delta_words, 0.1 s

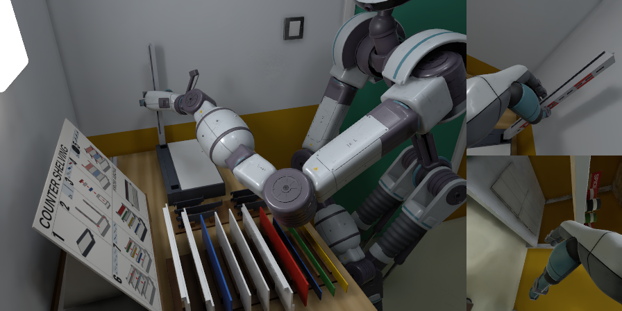R 321 1171 1063, 2 73 68, -100 -3 6, 119, tips 21 -14 152, 30 130 154, 6 130 154. L -289 422 1231, -27 23 93, 96 2 28, 17, tips 22 -39 153, 30 -76 155, 7 -77 154. Base. Camera 1534, -1 48 88, 100 3 0

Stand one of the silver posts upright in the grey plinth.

R right 0t500500500i500500500m500500500 L right 1 down 10 near 1 ccw 1 tipright 1 close 15t507451476i499531486m500516492 B500500500
